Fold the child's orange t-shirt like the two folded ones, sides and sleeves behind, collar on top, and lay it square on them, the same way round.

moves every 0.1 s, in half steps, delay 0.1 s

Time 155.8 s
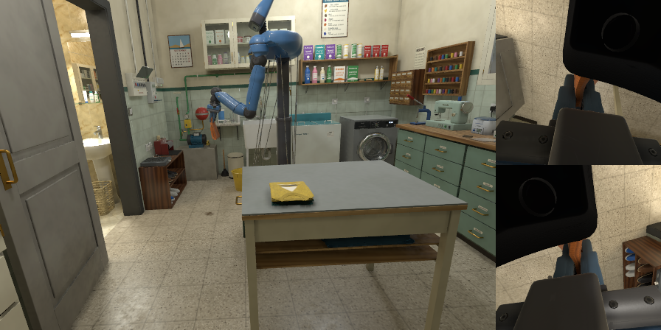C517 R424563801479597492402479500011e499545833 L425563775479597507598521500012e499545742

B527501501
B531501502
B533501502
B534502502
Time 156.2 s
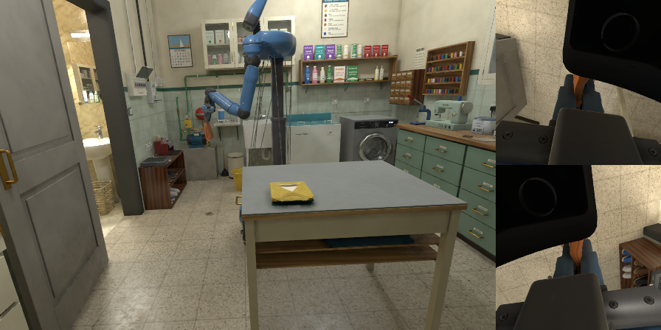C517 R411564800479597492402479500011e485545833 L411564774479598507598521501012e486545742

B535502501
B535501501
B533501502
B529501502
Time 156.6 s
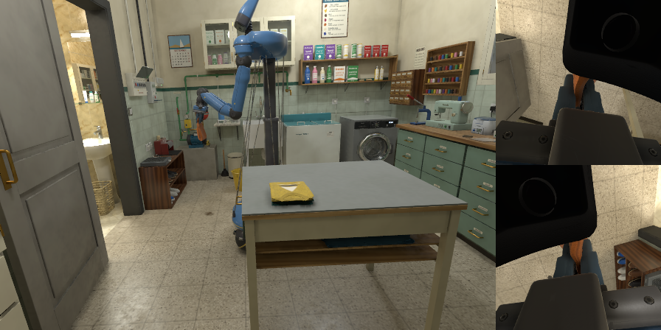C517 R394564798479598492402479499011e470545832 L394564772479598507598521501012e471545741

B526501501
B522501501
B516501501
B510501501
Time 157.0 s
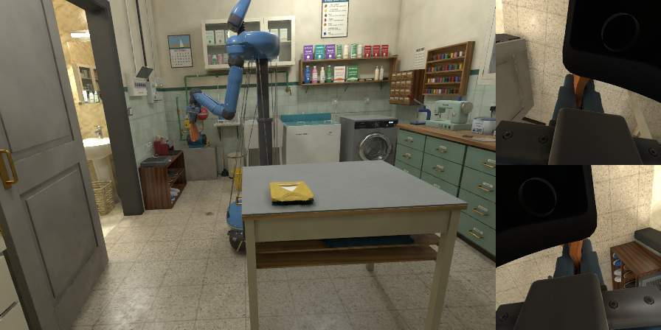C517 R384564797479598492402479499011e460545831 L385564771479598507598521501012e461545740

B505500500
B502500501
B502500503
B504500505
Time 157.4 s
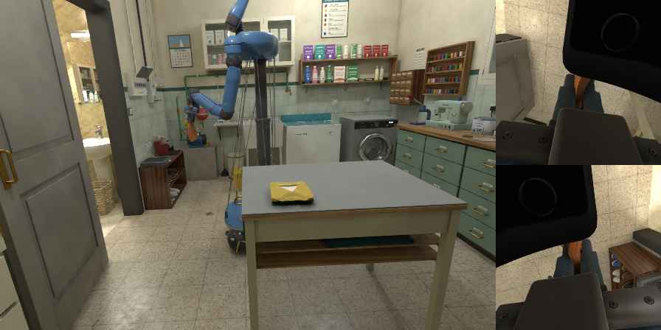C517 R383564797479598492402479498011e458545830 L383564771479598507598521502012e460545740

B506500507
B508500509
B510500511
B512500514
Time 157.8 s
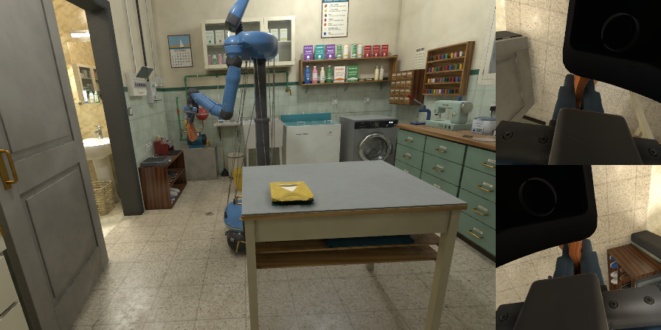C517 R379564793479597492402479496011e454546829 L380564767479598506598521504012e458545738

B514500516
B515500518
B517501520
B519501522
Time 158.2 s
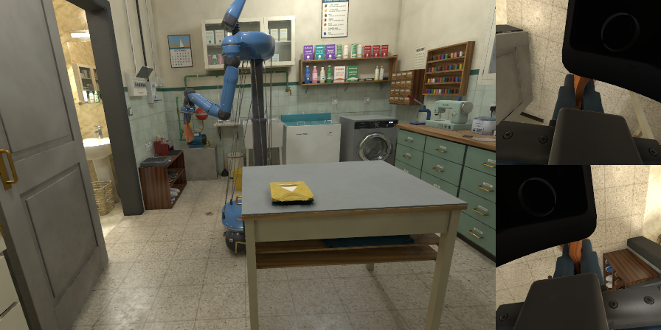C517 R373564788480597491403479491011e445545826 L376564762478598505597521509012e454545736

B520500524
B521500525
B523501527
B525501529
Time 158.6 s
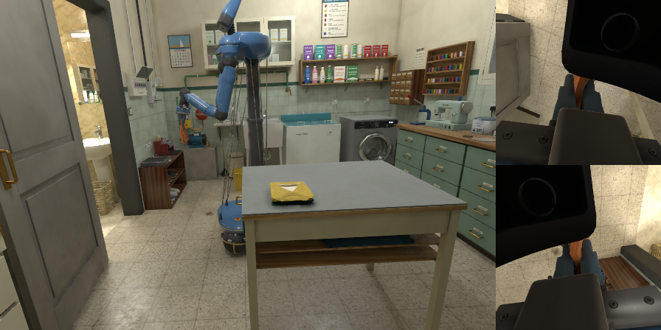C517 R363564776481597489404479483011e432545822 L368564751478598503596521517012e448545732

B527501531
B528501533
B529501535
B530501536
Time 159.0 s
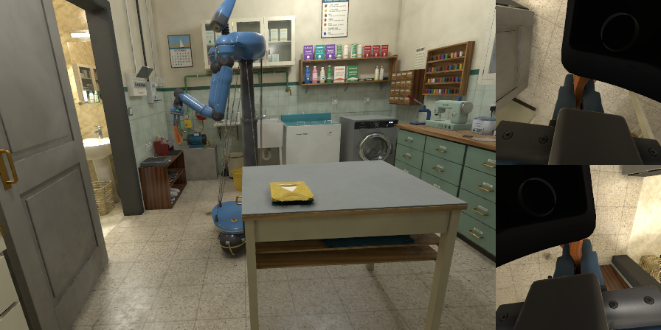C517 R354564764482597487406479475011e417546814 L361564739478597501594521525012e442545726

B532501537
B533501538
B533501539
B534501541
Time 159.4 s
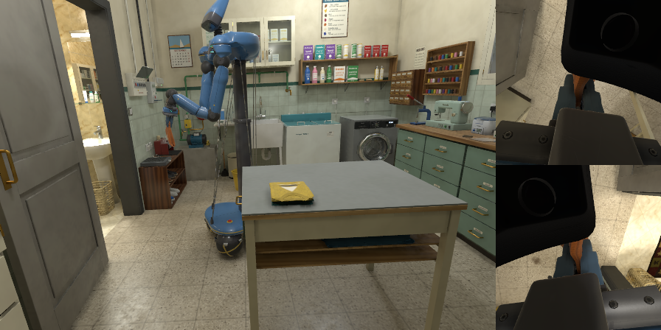C517 R343564746483597485409479464011e400546803 L353564722478597499591521536012e435545719

B536501542
B537502543
B537502544
B538502545
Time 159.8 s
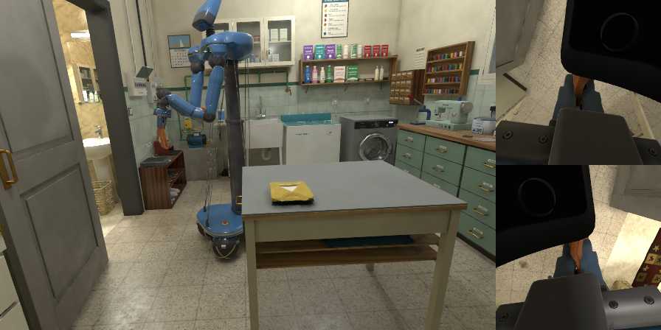C517 R333564722486597483415479451011e382546789 L346564700478598495585521549012e428545710

B538501545
B539501546
B539502547
B540502547
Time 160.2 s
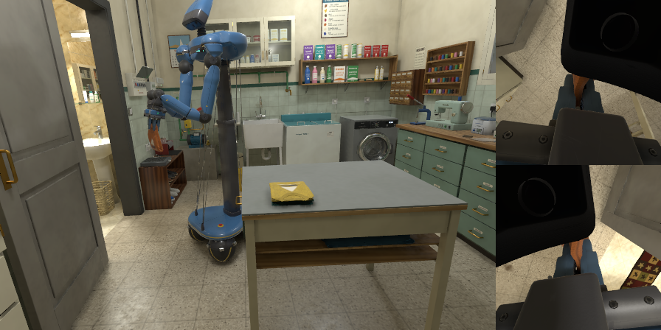C517 R327564701488597481422479441011e366546771 L343564680479597493578521559012e422545699

B540502546
B540502547
B540502547
B540501547
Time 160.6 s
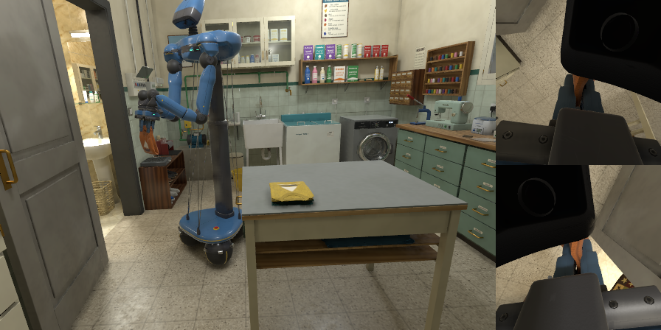C517 R323564675491597480431479430011e352546750 L342564657480598490568521570012e418545687

B540501547
B540502547
B540502547
B539502546
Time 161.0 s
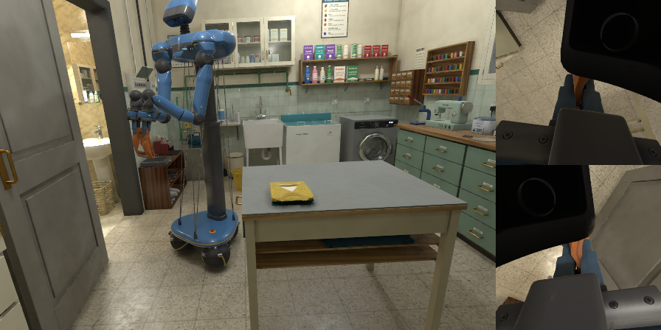C517 R324564646494597478444479420011e341546728 L345564632482597487556521580012e415545675

B538502546
B538502545
B538501544
B537501543
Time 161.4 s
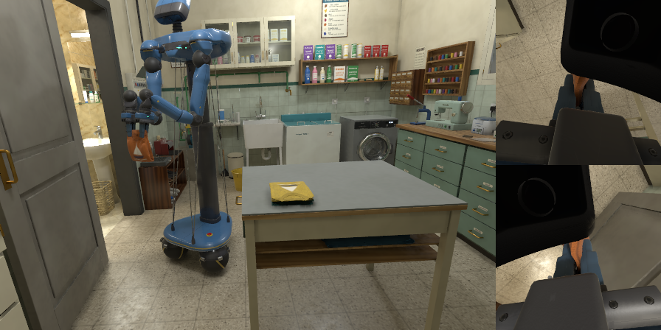C517 R328564622497597478455479413011e334546705 L351564610484597484545521587012e415545663

B536501543
B535502542
B534502540
B533501539
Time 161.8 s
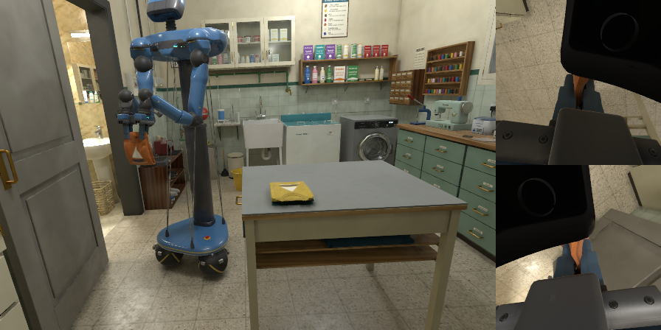C517 R334564603500597478465479409011e330546683 L358564594486598483534521591012e416545652

B532501538
B531501536
B530501535
B528501534
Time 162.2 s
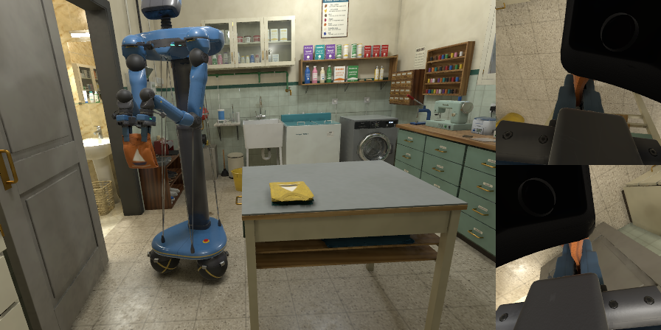C517 R342564584502597478476479405011e329546664 L367564578488597481524521595012e418545643

B527501532
B525500530
B524500528
B522501526
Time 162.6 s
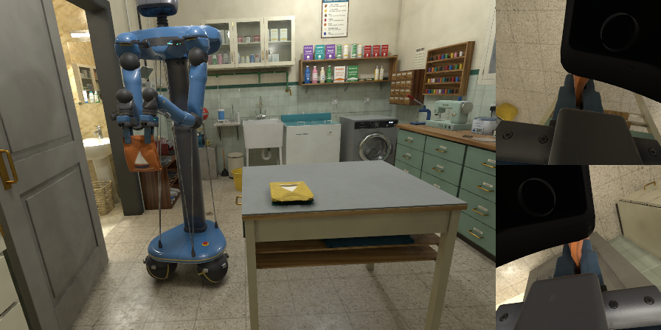C517 R351564569504597478486479403011e330546648 L376564565490598480514521597012e420545635

B521501525
B520500523
B518500521
B516500519
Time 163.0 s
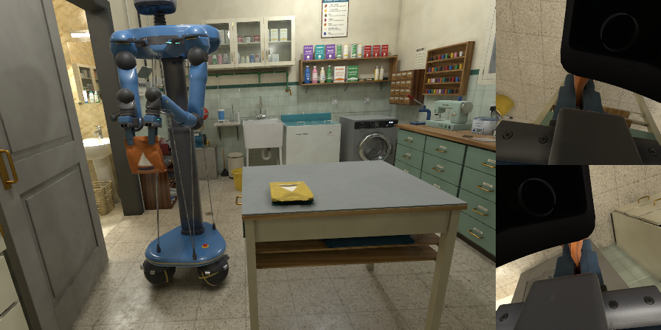C517 R358564558506597478493479403011e331546635 L384564556491597479507521597012e422545629

B514500517
B512500514
B510501512
B509500510
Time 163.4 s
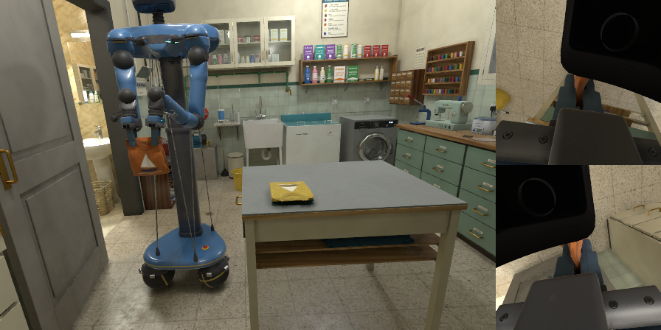C517 R363564551507597479497479402011e333546628 L389564551493598479502521598012e424545626

B507500508
B505500506
B503500504
hold
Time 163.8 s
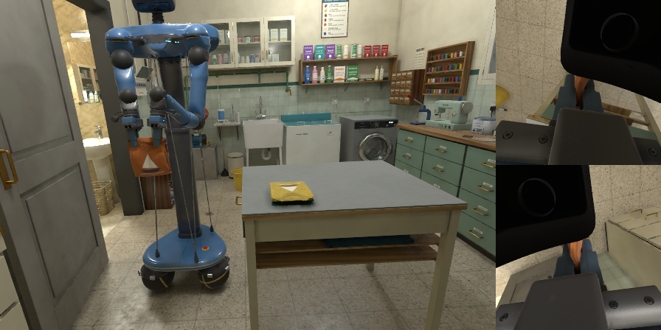C517 R366564548507597479500479402011e334546624 L392564548493598479500521598012e425545624

B501500500
B503500500
B505500500
B507500500
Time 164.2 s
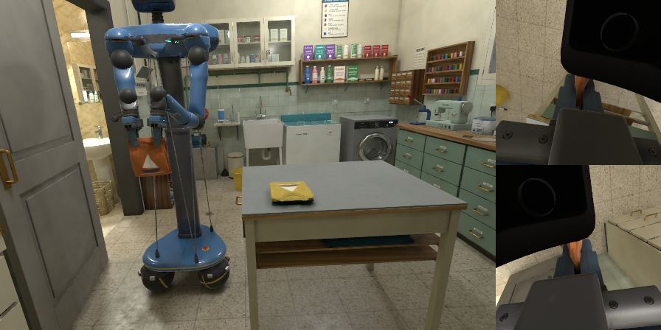C517 R366563548507597479500479402011e334546623 L392563548493597479500521598012e425545623

B509500500
B512500500
B514500500
B515500500
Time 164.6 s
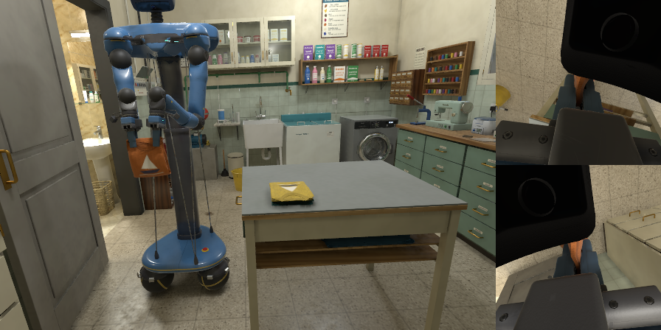C517 R366564543507597479500479402011e334546618 L392564543493597479500521598012e425545618

B517500500
B519500500
B521500500
B522500500
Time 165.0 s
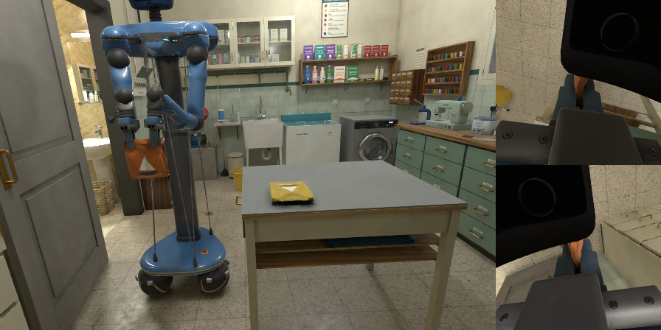C517 R366564535507597479500479402011e334546610 L392564535493597479500521598012e425545610

B524500500
B526500500
B528500501
B529500501
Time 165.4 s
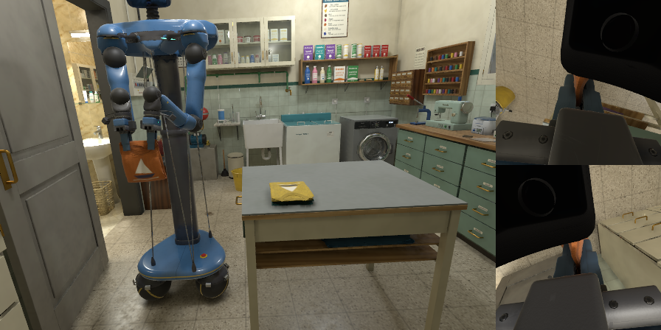C517 R366564524507597479500479402011e334546599 L392564524493597479500521598012e425545599

B530500500
B531500500
B533500500
B535500500
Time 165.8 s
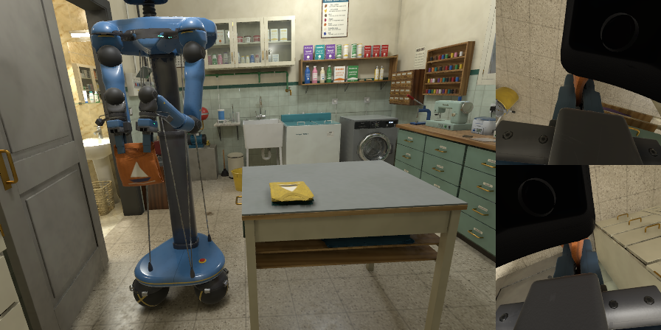C517 R367564509508597479500479402011e334546585 L393564509493597479500521598012e425545585

B535500500
B536500500
B537500500
B538500500
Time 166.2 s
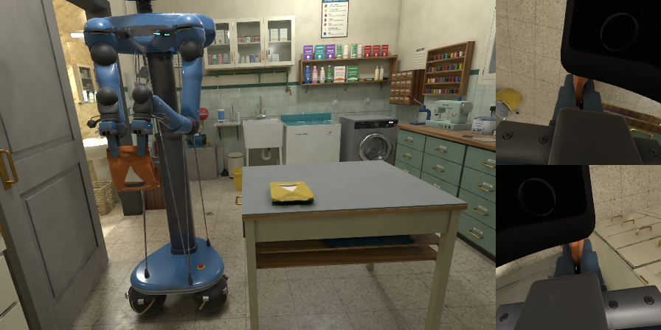C517 R367564495508597479500479402011e334546569 L393564495493597479500521598012e425545569

B538500500
B539500500
B540500500
B540500500
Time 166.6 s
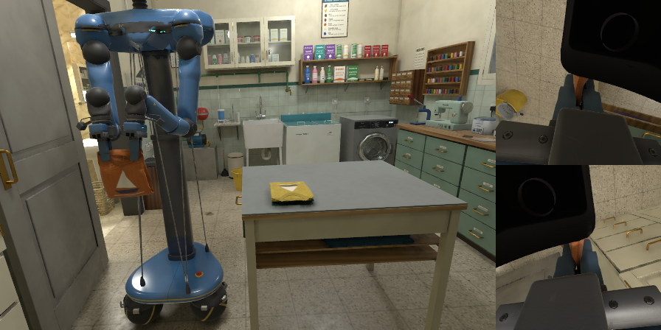C517 R367564478508597479500479402011e334546552 L393564478493597479500521598012e425545552

B540500500
B540500500
B540500501
B540500501
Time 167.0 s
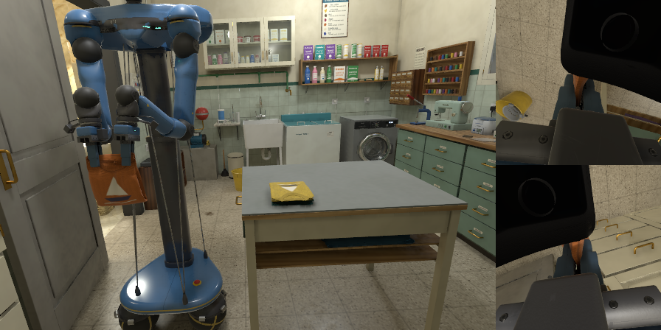C517 R367564460508597479500479402011e334546534 L393564460493598479500521598012e425545534

B540500500
B539500500
B539500500
B539500500
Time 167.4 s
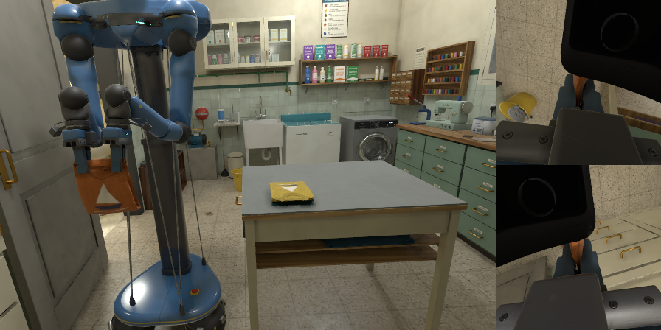C517 R367564442508597479500479402011e334546516 L393564442493598479500521598012e425545517

B538500500
B537500500
B536500500
B535500500
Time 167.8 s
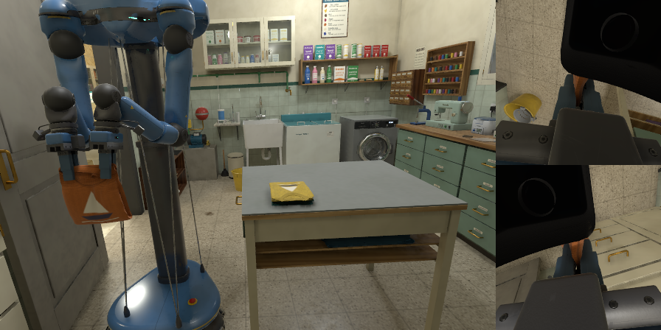C517 R367564425508597479500479402011e335546500 L393564426493598479500521598012e426545500

B534500500
B534500500
B532500500
B530500500
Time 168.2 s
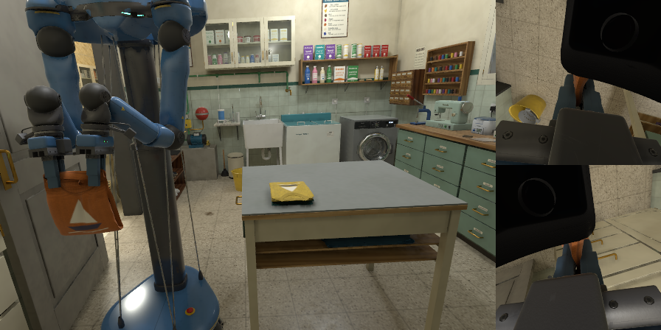C517 R367564409508597479500479402011e335546485 L394564409493597479500521598012e426545485

B529500500
B528500500
B526500500
B524500501
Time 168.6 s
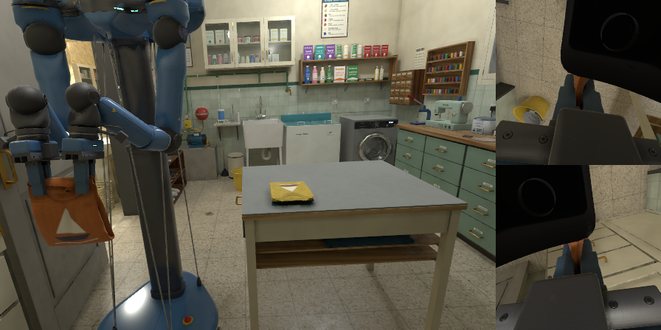C517 R368564398508597479500479402011e335546473 L394564398493598479500521598012e426545473

B523500501
B521500500
B519500499
B518500500
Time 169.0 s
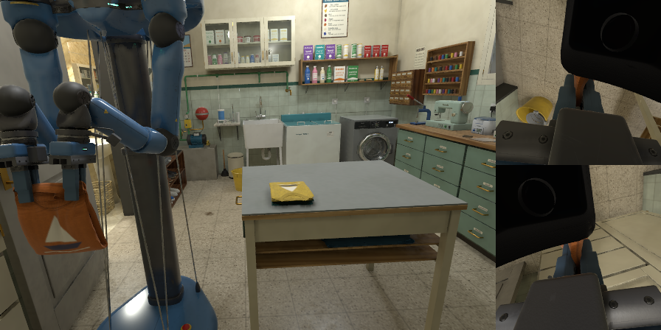C517 R368564388508597479500479402011e335546463 L394564388493598479500521598012e426545464

B516500500
B513500500
B511500500
B510500500
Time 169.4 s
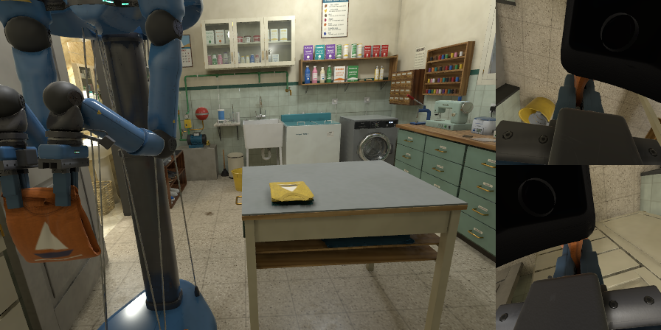C517 R368564381508597479500479402011e335546457 L394564381493598479500521598012e426545457

B507500500
B505500500
hold
B501500500
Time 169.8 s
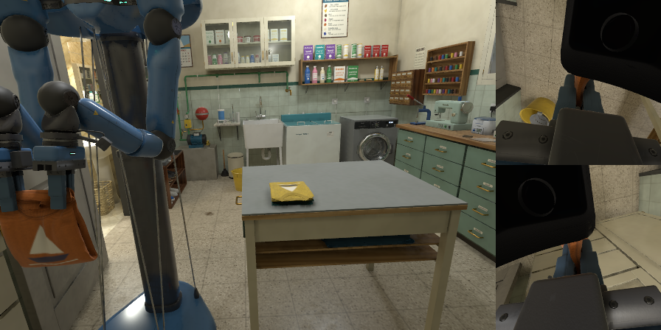C517 R368564378508597479500479402011e335546455 L394564379493598479500521598012e426545455

hold
hold
hold
hold
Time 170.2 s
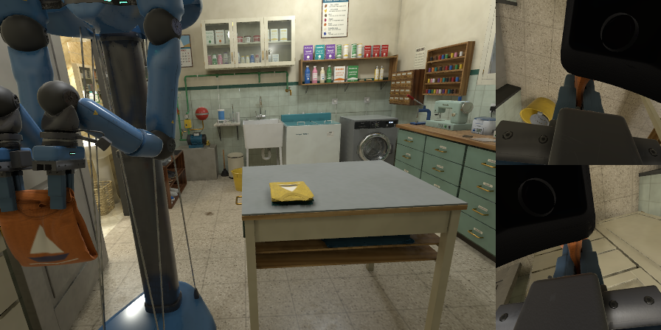C517 R368564379508597479500479402011e335546455 L394564379493597479500521598012e426545455

hold
hold
B502500502
B504500505
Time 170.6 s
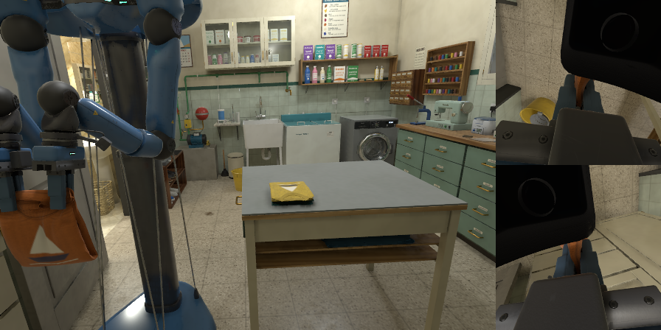C517 R368564378508597479500479402011e335546454 L394564379493597479500521598012e426545455

B506500507
B508500509
B510500511
B511500514
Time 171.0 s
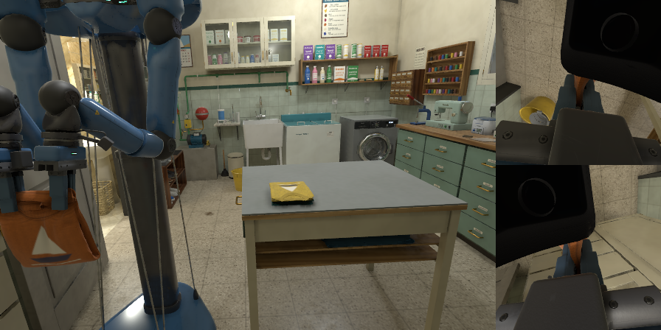C517 R371564375508597479503479402011e336546450 L397564376494597479497521598012e427545453

B513500516
B515500518
B517501519
B518501522
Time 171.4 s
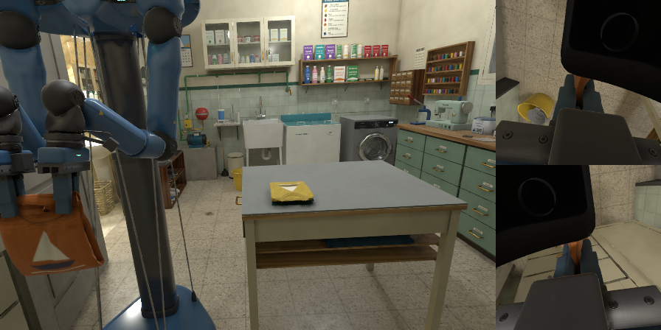C517 R377564369509597479508479403011e339546441 L403564371495597478492521597012e430545449

B520501524
B522500526
B523500527
B525500529
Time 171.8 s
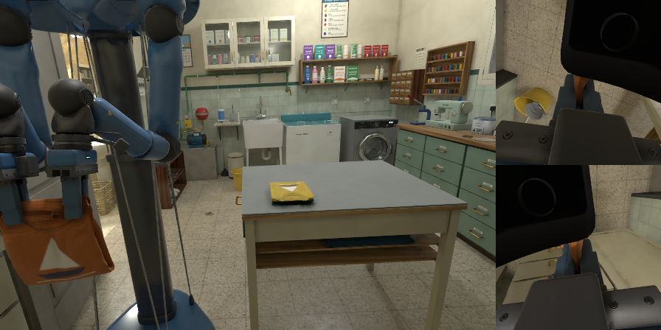C517 R387564360511597480515479403011e344546429 L413564364496597478485521597012e433545444

B526501531
B528501533
B529501535
B530501536
